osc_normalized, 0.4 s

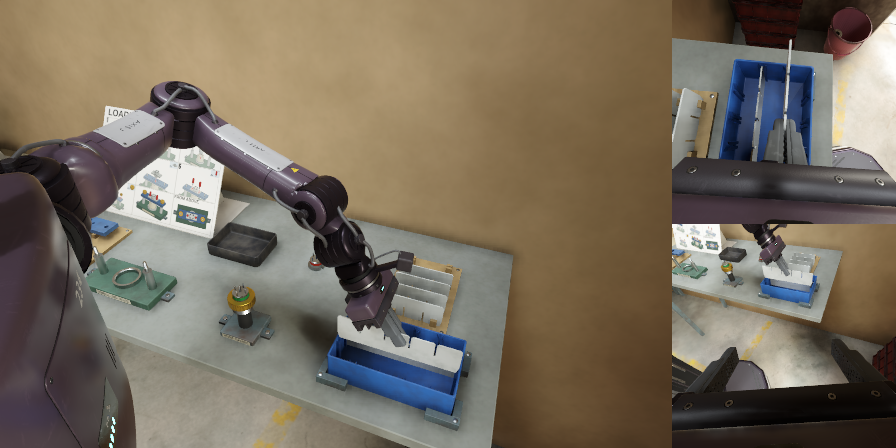R 363 -300 317, 26 78 -57, 95 -32 0, 110. L 536 140 119, 39 -38 -84, -68 -73 1, 1. Base. Camera 243 -303 735, 30 76 -58, 93 -37 0

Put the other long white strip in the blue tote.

[0.000, 0.000, 0.000, 0.000, 0.000, 0.000, -1.00, 0.000, 0.002, -0.121, -0.002, -0.012, -0.014, 0.99, 0.000, 0.000, 0.000]
